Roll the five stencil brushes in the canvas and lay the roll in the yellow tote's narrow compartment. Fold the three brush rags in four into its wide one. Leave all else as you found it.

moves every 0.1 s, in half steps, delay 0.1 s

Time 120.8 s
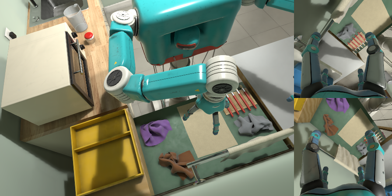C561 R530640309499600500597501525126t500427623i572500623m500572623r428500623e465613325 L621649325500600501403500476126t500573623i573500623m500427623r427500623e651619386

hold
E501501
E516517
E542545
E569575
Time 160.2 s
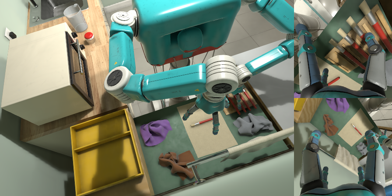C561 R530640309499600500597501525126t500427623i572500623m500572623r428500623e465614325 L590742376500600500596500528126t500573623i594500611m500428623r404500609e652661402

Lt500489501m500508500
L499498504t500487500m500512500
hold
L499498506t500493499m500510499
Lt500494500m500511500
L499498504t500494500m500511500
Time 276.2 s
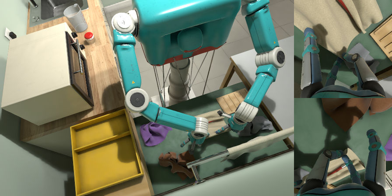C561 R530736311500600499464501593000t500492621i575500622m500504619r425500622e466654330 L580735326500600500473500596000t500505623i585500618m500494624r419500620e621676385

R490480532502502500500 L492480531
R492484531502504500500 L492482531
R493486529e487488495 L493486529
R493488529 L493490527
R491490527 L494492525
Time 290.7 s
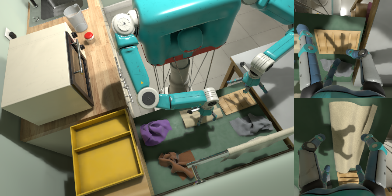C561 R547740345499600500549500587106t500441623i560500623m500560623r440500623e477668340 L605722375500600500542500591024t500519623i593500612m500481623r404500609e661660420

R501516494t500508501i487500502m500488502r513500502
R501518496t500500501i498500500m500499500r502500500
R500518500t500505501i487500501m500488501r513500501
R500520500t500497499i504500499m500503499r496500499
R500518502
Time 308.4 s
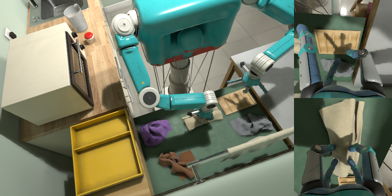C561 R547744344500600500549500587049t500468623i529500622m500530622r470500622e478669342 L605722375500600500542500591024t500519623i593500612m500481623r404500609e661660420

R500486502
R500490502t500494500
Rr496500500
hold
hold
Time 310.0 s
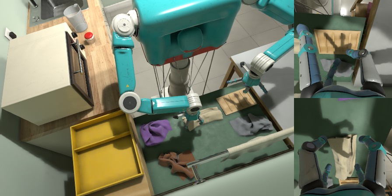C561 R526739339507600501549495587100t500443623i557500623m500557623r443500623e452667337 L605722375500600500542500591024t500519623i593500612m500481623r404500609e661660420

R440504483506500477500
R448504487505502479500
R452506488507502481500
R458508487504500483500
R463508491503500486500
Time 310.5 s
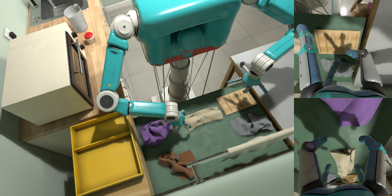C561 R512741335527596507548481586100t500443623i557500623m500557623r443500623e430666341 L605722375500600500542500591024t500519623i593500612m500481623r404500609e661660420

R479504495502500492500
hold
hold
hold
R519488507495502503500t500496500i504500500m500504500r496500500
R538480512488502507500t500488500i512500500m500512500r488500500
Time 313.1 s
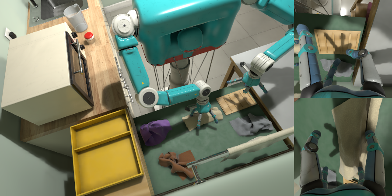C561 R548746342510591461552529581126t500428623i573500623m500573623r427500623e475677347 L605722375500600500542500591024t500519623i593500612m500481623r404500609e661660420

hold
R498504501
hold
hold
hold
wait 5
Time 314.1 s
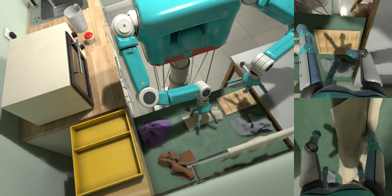C561 R548747342510592461551529581126t500428623i573500623m500573623r427500623e476676347 L605722375500600500542500591024t500519623i593500612m500481623r404500609e661660420

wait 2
R497504505
R496504509
R495504513m500500499
R494504515i501500499
R494504517
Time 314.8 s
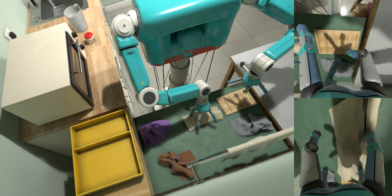C561 R548746344510592461551529581126t500427623i571500624m500572623r427500623e475677347 L605722375500600500542500591024t500519623i593500612m500481623r404500609e661660420

R493504519
R495504521i503500499
R495504521m500501500
R493504519i504500499
R494504517
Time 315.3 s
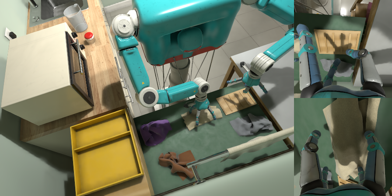C561 R547747349510592461551529581126t500427623i571500623m500572623r427500623e475678348 L605722375500600500542500591024t500519623i593500612m500481623r404500609e661660420

R494506515m500501500
R495506513i504500499
Rm500502500
hold
Ri503500498
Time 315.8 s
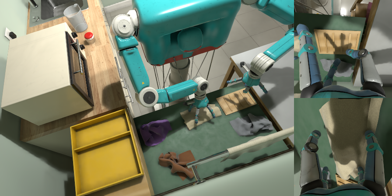C561 R546746350510592461551529581126t500427623i573500624m500572623r427500623e475679349 L605722375500600500542500591024t500519623i593500612m500481623r404500609e661660420

Ri503500498
hold
hold
hold
hold
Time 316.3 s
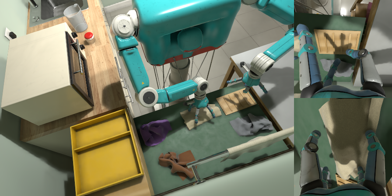C561 R546747350510592461551528581126t500427623i573500623m500572624r427500623e474679349 L605722375500600500542500591024t500519623i593500612m500481623r404500609e661660420

Rm500503499
hold
Rm500503498
R497500503
R497494503
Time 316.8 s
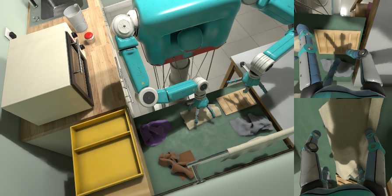C561 R546746351510592461551528581126t500427623i574500622m500573623r427500623e474679348 L605722375500600500542500591024t500519623i593500612m500481623r404500609e661660420

R498486501
R498480501i499500501m500499501
R498478500500500498500i498500501
R500478500504500499500m500498501
R486476497513500497500
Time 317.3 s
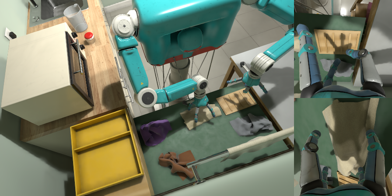C561 R546742351511592462552527581126t500427623i574500623m500574623r427500623e473678347 L605722375500600500542500591024t500519623i593500612m500481623r404500609e661660420

R469474492522498493500
R450474485527498490500
R437476482529498491500
R433480481527496490500
R437488482523498491500
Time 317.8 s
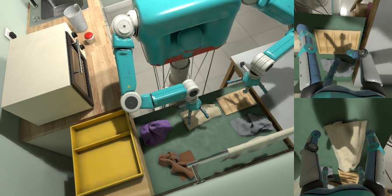C561 R532736347519597486551502586126t500427623i573500623m500573623r427500623e452672340 L605722375500600500542500591024t500519623i593500612m500481623r404500609e661660420

R440496485518498492500
R445502488517498492500
R449504489512498493500
R451508489510498494500
R455510490510498494500
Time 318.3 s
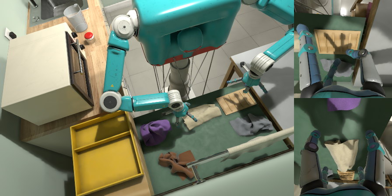C561 R517737344526597500549487586126t500427623i573500623m500573623r427500623e433668341 L605722375500600500542500591024t500519623i593500612m500481623r404500609e661660420

R459512491508498494500
R462514494507498496500
R466514495507498496500
R476510496
R488504499502500499500
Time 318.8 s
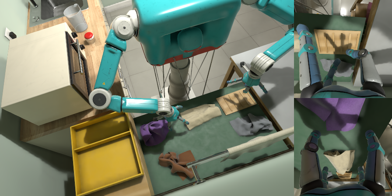C561 R508741342530595507547479586126t500427623i573500623m500573623r427500623e424665344 L605722375500600500542500591024t500519623i593500612m500481623r404500609e661660420

R498498501
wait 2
Ri501500500r498500499
Ri508500496r491500496
Ri514500492r486500493
Ri516500491r480500488
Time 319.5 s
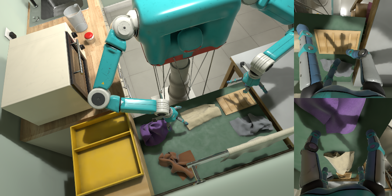C561 R507741342530595508547478585126t500427623i581500619m500573623r418500619e423665344 L605722375500600500542500591024t500519623i593500612m500481623r404500609e661660420

hold
Ri511500492r489500492
Rr496500496
Rr497500497
Rt500501500i504500497m500499500 Lt500501500m500499500
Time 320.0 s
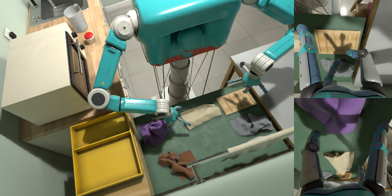C561 R507741342530595508547478586126t500428623i593500612m500573623r405500610e423665344 L605722375500600500542500591024t500519623i593500612m500481623r404500609e661660420

R501496502500494502500t500509500m500491500 L494500500t500503500m500497500
R503494505497488503500t500513500m500488500 L484504498500496500500
R506492508495484505500t500512500m500489500 L476508496500494500500
R508492508493480504500t500509500m500489499 L474510495500496500500
R506492508493478504500t500506500m500489500 L474510495500496500500
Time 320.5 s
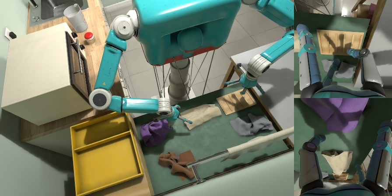C561 R508740343526596508537482591105t500441623i596500609m500559623r404500609e426664342 L600724374500600500540500592030t500522623i593500612m500479623r404500609e658664418

R506492508495478505500t500505500m500489500 L472510495500494500500
R508492508494476507500t500505500m500488500 L470512494500494500500
R508492510492474506500t500506500m500488500 L470514494500494500500
R509492513492472506500t500507500m500488500 L468514496498492500500
R509494513492470506500t500508500m500488500 L466514495498492500500
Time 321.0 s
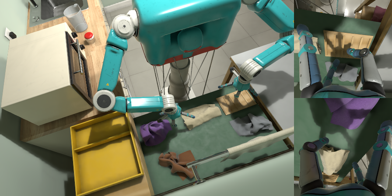C561 R511739346518598507512491599077t500451623i596500609m500541623r404500609e432662338 L591728372500600500533500594030t500522623i593500612m500478623r404500609e652670413

R509496513490470508500t500508500m500488500 L466514495500492500500
R509496513490470508500t500508500m500488500 L467516493500492500500
R511496515492468506500t500511500m500488500 L469516494500492500500
R509496515492466506500t500512500m500489500 L468516496500492500500
R509498515492468506500t500512500m500494500 L470516496500492500500
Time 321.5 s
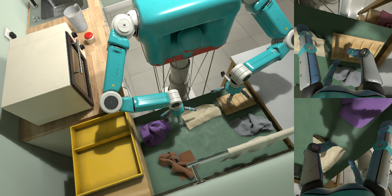C561 R513738349510599503481499598046t500466623i596500609m500525624r404500609e440661335 L582733370500600500525500597030t500522623i593500612m500478623r404500609e644677409

R509500513494470507500t500512500m500495500 L472514495500494500500
R509502515496470507500t500503500m500497499 L474512495500494500500
R507504512497470505500t500507498i498500502m500487495r502500502 L476512496500494500500
R507504512499472506500t500504500i500500499m500499500r499500500 L478512498500494500500
R507504512499474506500t500507498i499500501m500492497r501500501 L482512499
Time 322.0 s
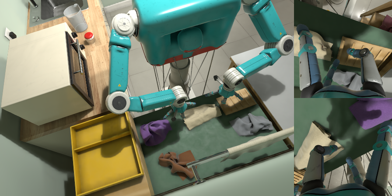C561 R515740352504600502457500590027t500476622i596500609m500516621r404500609e448659333 L576737369500600501520499598030t500522623i593500612m500478623r404500609e638682407

R505506512497478503500t500512495i497500502m500487493r504500503 L484510498498496500500
R505506512497480503500t500501500i501500499m500501500r500500499 L484508498498494500500
R503506511497480503500t500498502i503500497m500508503r497500497 L484506498
R504504509497480503500i502500498r498500498 L488506499500496502500
R504502507500486502500i503500497r498500498 L492504500
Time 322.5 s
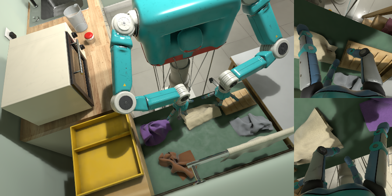C561 R516742355501600500439500579026t500479623i593500611m500518622r408500612e454659332 L572740368500600500516500599030t500522623i593500612m500478623r404500609e634684406

Ri503500497r498500498 L496502501
Ri503500497r495500495
hold
Ri505500496r496500497
Ri499500501
Ri495500504
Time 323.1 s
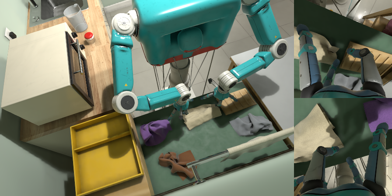C561 R517742355500600500437500578030t500478623i593500612m500521623r408500612e454659332 L571741368500600500516500599030t500522623i593500612m500478623r404500609e634684406

Ri488500508
Ri487500509
Ri486500508
Ri486500507
Ri486500507
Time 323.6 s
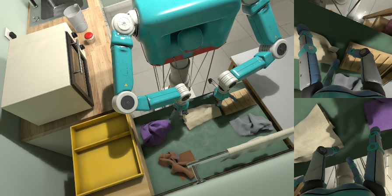C561 R517742355500600500438500578030t500478623i579500621m500521623r406500610e454659332 L571741368500600500516500599030t500522623i593500612m500478623r404500609e634684406

Ri485500506
Ri485500505
Ri485500504
Ri485500503
Ri485500502
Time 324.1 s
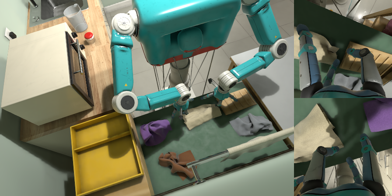C561 R517742355500600500438500578030t500478623i558500629m500521623r406500610e454659332 L571741368500600500516500599030t500522623i593500612m500478623r404500609e634684406

Ri484500502r498500498
Ri484500501r505500504
Ri484500500r510500508
Ri485500499r511500508
Ri485500498r513500508
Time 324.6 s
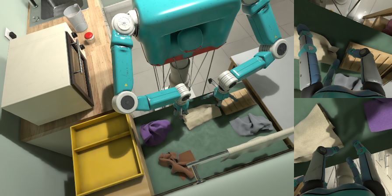C561 R517742355500600500438500578030t500478623i536500631m500521623r412500615e454659332 L571741368500600500516500599030t500522623i593500612m500478623r404500609e634684406

Ri485500497r514500508
Ri485500497r514500507
Ri485500496r514500506
Ri486500495r515500505
Ri486500494r515500505
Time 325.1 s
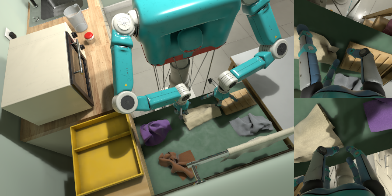C561 R517742355500600500438500578030t500478623i515500627m500521623r433500627e454659332 L571741368500600500516500599030t500522623i593500612m500478623r404500609e634684406

Ri486500493r515500504
Ri487500493r515500503
Ri487500492r516500502
Ri488500491r516500501 Li505500496
Ri490500492r516500500 Li498500502
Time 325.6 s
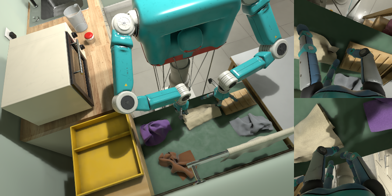C561 R517742355500600500438500578030t500478623i496500618m500521623r456500632e454659332 L571741368500600500516500599030t500522623i593500612m500478623r404500609e634684406

Ri493500493r516500499 Li494500505
Ri495500494r516500498 Li488500509
Ri497500495r515500498 Li487500509
Ri497500495r515500497 Li487500508
Ri498500496r515500496 Li486500507
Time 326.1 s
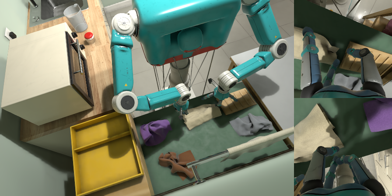C561 R517742355500600500438500578030t500478623i486500608m500521623r478500631e454659332 L571741368500600500516500599030t500522623i583500619m500478623r404500609e634684406

Ri498500495r515500495 Li486500507
Rr515500495 Li485500506
Ri497500494r514500494 Li485500505
Ri496500493r514500494 Li485500504
Rr514500494 Li485500503
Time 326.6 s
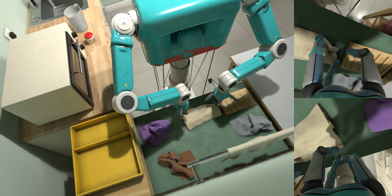C561 R517742355500600500438500578030t500479623i488500606m500521623r488500628e454659332 L571741368500600500516500599030t500522623i562500628m500478623r404500609e634684406

Ri494500492r514500494 Li485500502
Ri494500491r514500493 Li484500502
Li484500501r509500507
Rr514500493 Li484500500r513500509
Ri493500490r514500493 Li485500499r513500509
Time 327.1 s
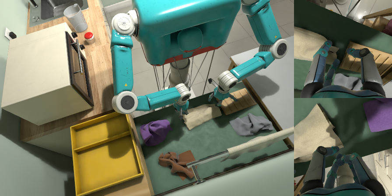C561 R517742355500600500438500578030t500479623i489500604m500521623r491500626e454659332 L571741368500600500516500599030t500522623i541500631m500478623r407500611e634684406

Li485500498r513500508
Ri493500490r514500493 Li485500497r514500507
Ri493500490 Li485500497r514500507
Ri493500490 Li485500496r514500506
Ri493500490r514500493 Li486500495r515500505
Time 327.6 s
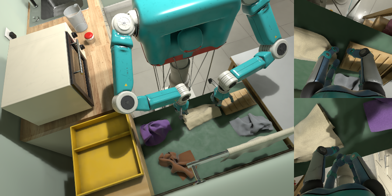C561 R517742355500600500438500578030t500479623i489500602m500521623r492500625e454659332 L571741368500600500516500599030t500522623i517500628m500478623r429500624e634684406

Ri493500490 Li486500494r515500504
Ri493500489 Li486500493r515500503
Li487500493r515500502
Ri493500489r513500493 Li487500492r515500502
Ri493500489r513500493 Li488500491r515500501
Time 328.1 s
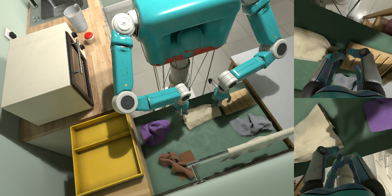C561 R517742355500600500438500578030t500479623i488500598m500521623r493500625e454659332 L571741368500600500516500599030t500522623i500500620m500478623r448500628e634684406

Rr513500493 Li490500492r515500500
Ri494500490r513500492 Li493500493r515500499
Ri495500490r513500492 Li495500494r515500498
Ri495500490r513500492 Li496500495r515500497
Ri496500491r513500492 Li497500495r514500497
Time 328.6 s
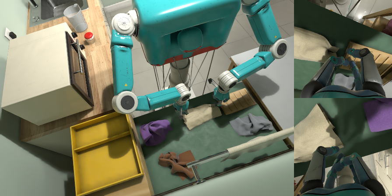C561 R517742355500600500438500578030t500479623i485500588m500521623r499500621e454659332 L571741368500600500516500599030t500522623i487500608m500478623r471500627e634684406

Ri497500492r512500491 Li497500495r514500496
Ri498500493r511500492 Li498500496r514500495
Rr510500492 Li498500496r514500494
Rr508500492 Li499500496r513500494
Ri498500498r507500493 Li499500496r513500493
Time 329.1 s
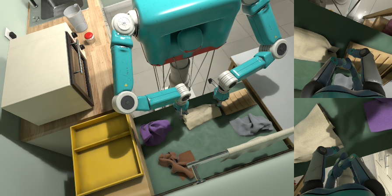C561 R517742355500600500438500578030t500479623i485500581m500521623r507500614e454659332 L571741368500600500516500599030t500522623i484500603m500478623r488500622e634684406

Rr507500493 Li498500495r512500493
Rr506500493 Li497500494r512500493
Rr506500493 Li497500493r512500492
Rr506500493 Li496500493r512500492
Rr506500493 Li496500493r512500492
Rr506500493 Li496500492r512500492
Rr505500493 Lr511500492
Rr505500492 Li496500492r511500492
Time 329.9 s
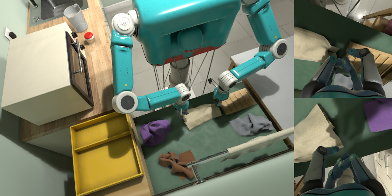C561 R517742355500600500438500578030t500479623i485500580m500521623r512500606e454659332 L571741368500600500516500599030t500522623i485500595m500478623r496500616e634684406

Rr505500492 Li497500492r511500491
Rr506500492 Li497500493r511500491
R500500500r506500492 L498498500500498500500i498500493r510500491
R500502500500502500500r506500491 L496500499500496500500i499500494r510500491
R500502502500504500500 L494502499500494500500i500500495r509500490
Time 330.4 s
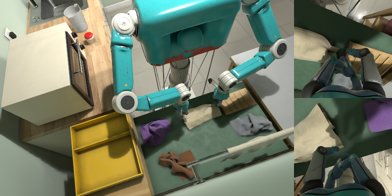C561 R517742355500600500438500578030t500479623i484500579m500521623r512500603e454660332 L571741368500600500515500599030t500522623i482500585m500478623r504500609e633685406

R502502500500506500500 L495504497500492500500i500500496r509500490
R502504500500508500500r506500491 L495504497500490500500r508500490
R500506500500508500500 L493504496500490500500i500500499r508500490
R500506500498508500500r506500491 L491506496500488500500r508500489
R502506500498508500500r506500491 L491506496500488500500r507500489
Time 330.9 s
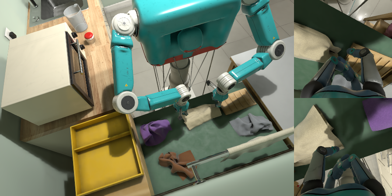C561 R517744355500600500443500582030t500479623i484500578m500521623r512500601e454661333 L569743367500600500506500600030t500522623i483500579m500478623r511500601e630687406

R502506500500508500500r506500491 L491506496500490500500r507500489
R500504500500508500500r506500491 L493506496498490500500
R500504500500506500500r506500491 L493504496498490500500r507500489
R502504500500506500500r506500490 L493504496500490500500
R502504500500506500500 L493504496500492500500
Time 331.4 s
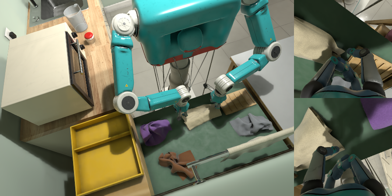C561 R517746355500600500449500586030t500479623i483500578m500521623r512500599e454663334 L567745365500600500495500600030t500522623i483500577m500478623r512500598e627689406

R500502498500506500500 L494502499500494500500
R500500500r506500490 L496500499500494500500
hold
L500498502
Rr506500490
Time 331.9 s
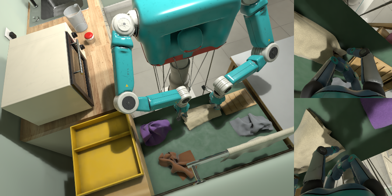C561 R518747355500600500452500588030t500479623i483500577m500521623r512500598e454664335 L566746365500600500491500600030t500522623i483500577m500478623r512500598e626689406

hold
Rr506500490
Rr506500490
Rr506500490
hold
hold
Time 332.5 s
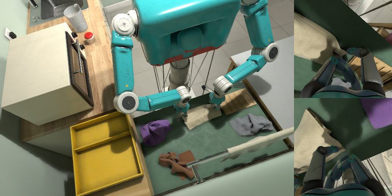C561 R518747355500600500452500588030t500478623i483500577m500521623r512500598e454664335 L566746365500600500491500600030t500522623i483500577m500478623r512500598e626689406

hold
hold
hold
hold
hold
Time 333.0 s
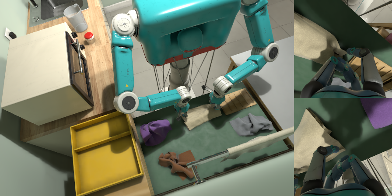C561 R518747355500600500452500588030t500478623i483500577m500521623r512500598e454664335 L566746365500600500491500600030t500522623i483500577m500478623r512500598e626689406

hold
hold
hold
hold
hold
